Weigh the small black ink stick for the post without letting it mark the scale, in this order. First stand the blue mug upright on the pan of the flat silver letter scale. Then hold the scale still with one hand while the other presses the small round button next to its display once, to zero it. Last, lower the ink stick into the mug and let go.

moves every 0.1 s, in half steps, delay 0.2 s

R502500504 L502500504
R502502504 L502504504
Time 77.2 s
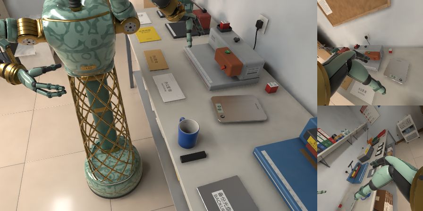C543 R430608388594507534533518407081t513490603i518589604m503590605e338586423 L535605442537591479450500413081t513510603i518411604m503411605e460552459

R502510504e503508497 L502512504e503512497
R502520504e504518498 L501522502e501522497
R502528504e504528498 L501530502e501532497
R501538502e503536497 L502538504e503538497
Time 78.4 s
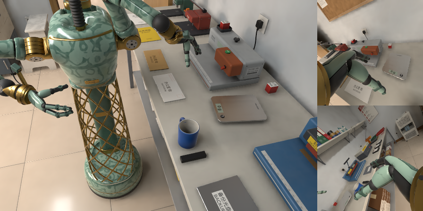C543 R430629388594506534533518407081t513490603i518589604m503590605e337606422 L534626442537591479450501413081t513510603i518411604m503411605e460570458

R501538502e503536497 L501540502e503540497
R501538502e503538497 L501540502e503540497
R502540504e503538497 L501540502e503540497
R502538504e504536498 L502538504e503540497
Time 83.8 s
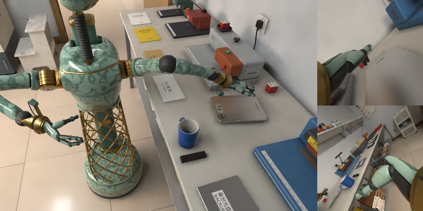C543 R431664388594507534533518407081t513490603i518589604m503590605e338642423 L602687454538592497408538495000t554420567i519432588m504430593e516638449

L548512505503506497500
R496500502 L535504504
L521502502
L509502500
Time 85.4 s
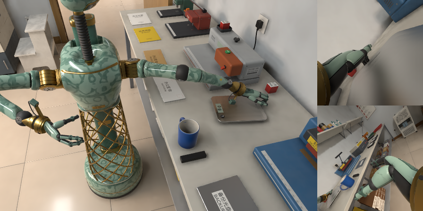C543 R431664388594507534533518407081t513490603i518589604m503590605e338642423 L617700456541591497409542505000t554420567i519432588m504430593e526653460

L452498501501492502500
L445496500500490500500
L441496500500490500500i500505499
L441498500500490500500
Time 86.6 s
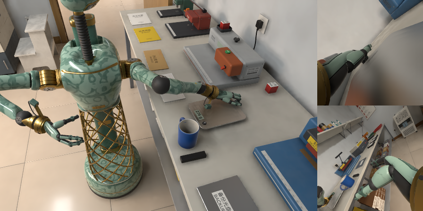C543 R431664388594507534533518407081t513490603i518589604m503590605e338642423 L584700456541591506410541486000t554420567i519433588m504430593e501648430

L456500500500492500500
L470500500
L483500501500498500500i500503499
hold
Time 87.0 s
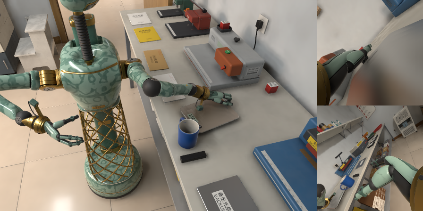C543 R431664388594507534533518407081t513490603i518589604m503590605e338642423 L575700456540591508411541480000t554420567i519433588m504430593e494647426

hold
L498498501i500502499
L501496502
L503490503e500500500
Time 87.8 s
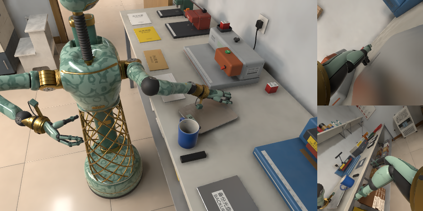C543 R430664388594507534533518407081t513490603i518589604m503590605e338642423 L576697456540591508411541480000t554420567i519435587m504430593e494646427

L475438478492510506500i500498501
L461444462487516510500
L451458448482524514500i500499500
L445470439477528517500
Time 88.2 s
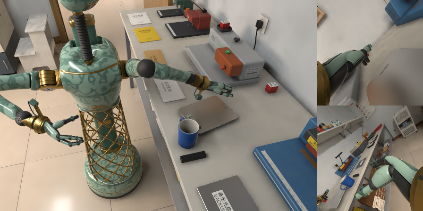C543 R430664388594506534533518407081t513490603i518589604m503590605e338642423 L571683451536593500408535484000t554420567i519433588m504430593e488625436

L445476439476528519500
L447478440478526519500
L453480444479526518500
L457482447481524517500
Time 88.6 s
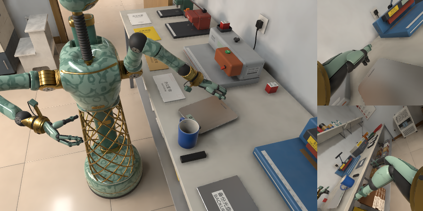C543 R430664388594506534533518407081t513490603i518589604m503590605e338642423 L558677437522595478402522499000t554420567i519432588m504430593e482610454

L464486459483518512500e512484556
L475488469486514508500e503494521
L477490473489512509500e494500496
L472492471490514511500e486502482
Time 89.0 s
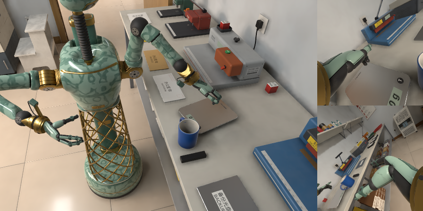C543 R430664389594507534533518407081t513490603i518589604m503590605e338642423 L551673427510593465402514510000t554420567i519432588m504430593e484605466

L461488462484518514500e478504470
L453482449479524516500e475506463
L452480445479526516500e480510465
L455482448480524515500e485510472
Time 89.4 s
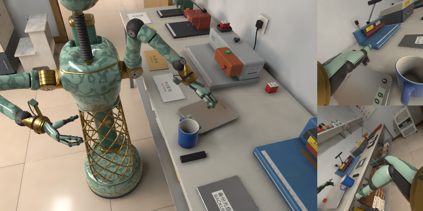C543 R430664388594507534533518407081t513490603i518589604m503590605e338642423 L542670418495589454403506523000t554420567i519432588m504430593e478606461

L468486462486518513500e493508479
L481492478491510509500e498504486
L492496492493504505500e500502491
hold
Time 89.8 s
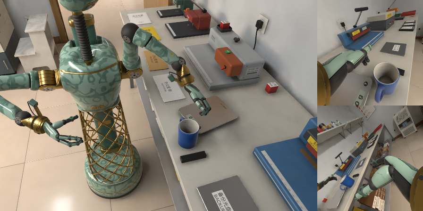C543 R430664388594506534533518407081t513490603i518589604m503590605e338642423 L534667408480583447406501535000t554420567i519432588m504430593e476607457

L499500503
hold
hold
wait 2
L502502504
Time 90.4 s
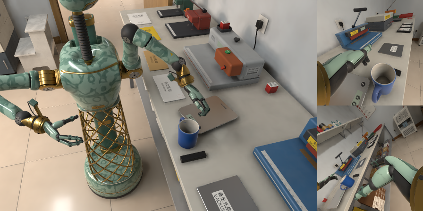C543 R430664388594506534533518407081t513490603i518589604m503590605e338642423 L534666408479582446407500536000t554420567i519432588m504430593e476607456

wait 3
Lt502501501i500500501
Lt510516511i499496509m500498503
Lt506542527i499488516m500494507
Lt484566535i499478512m500489509
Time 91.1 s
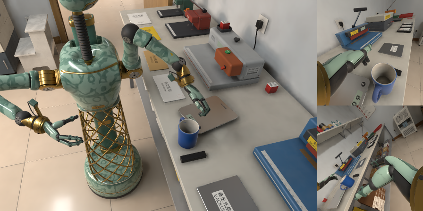C543 R430664388594506534533518407081t513490603i518589604m503590605e338642423 L534667408479582446407500536000t557423569i519431591m504429594e476607456

Lt455573526i499485506m499484508
Lt454553512m499488505
Lt471527502i499499501
Lt489513497m500498501
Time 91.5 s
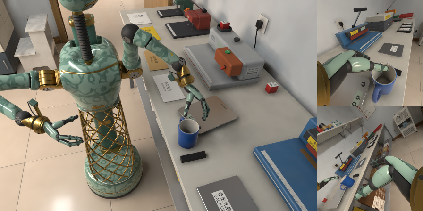C543 R430664388594506534533518407081t513490603i518589604m503590605e338642423 L534667408479582446407500536074t527498606i518411604m503413604e476607456

Lt494506498
hold
hold
hold
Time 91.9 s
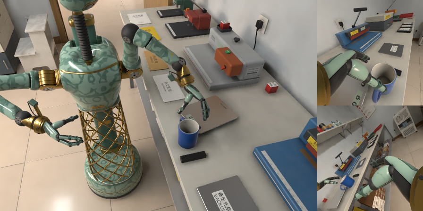C543 R430664388594506534533518407081t513490603i518589604m503590605e338642423 L534667408479582446407500536081t514510603i517411604m503410605e476607456

L498502501
L497506499
L498512495e498510477
L495520489e496516467
L494528485
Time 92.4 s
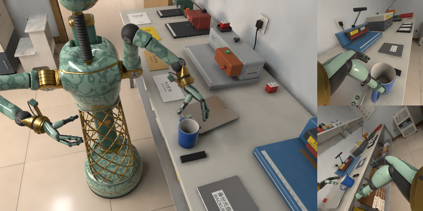C543 R430664388594507534533518407081t513490603i518589604m503590605e338642423 L533668407479582446407500536081t513510603i517411604m503411605e476608454

L492536482
L494536481500502500500
L495532483
L494526487
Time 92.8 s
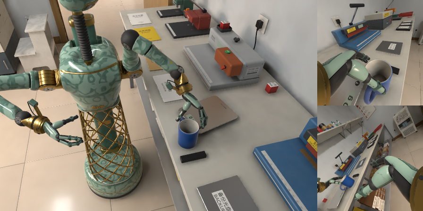C543 R430664388594506534533518407081t513490603i518589604m503590605e338642423 L532675403479582447407500537081t513510603i517411604m503411605e477611449

L497516493
L498510496
Lt500497501
Li500503501
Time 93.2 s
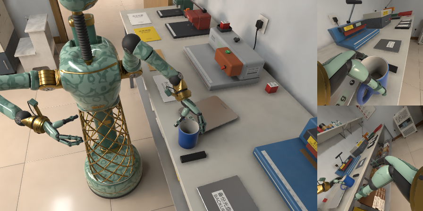C543 R430664389594506534533517407081t513490603i518589604m503590605e338642423 L531679401479582446407500537081t513513602i518409603m503411605e477613446

hold
Lt499495501i501504501
Lt499495502i500506502m500508500
Lt500496502i500505502m500512500
Lt500491503i500509502m500501500
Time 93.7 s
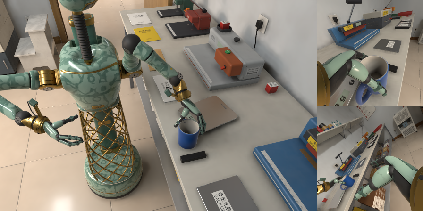C543 R430664388594506534533518407081t513490603i518589604m503590605e338642423 L531679401479582446407500537081t513513602i518410604m503411605e477613446

Lt500479505i499518504m500500501
Lt500466504i499526503m500505501
Lt501461502i499527502m500509501
L500502500t501463501
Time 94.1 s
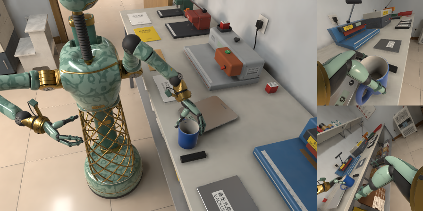C543 R430664388594506534533518407081t513490603i518589604m503590605e338642423 L531679401479582446407500537081t513509604i518414605m503416606e477613446

L502494499t501466501m500509500
L503482503
L504464509
L509452520499498498500
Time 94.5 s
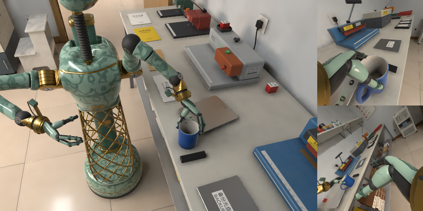C543 R430664388594506534533518407081t513490603i518589604m503590605e338642423 L531678400479582447407500537074t512503605i518415605m503417606e477612447

L519452533499494498500
L532464547500492500500t504468498i499528499m500511499
L544482559500490500500e517500503
L553494571500486500500e522508490
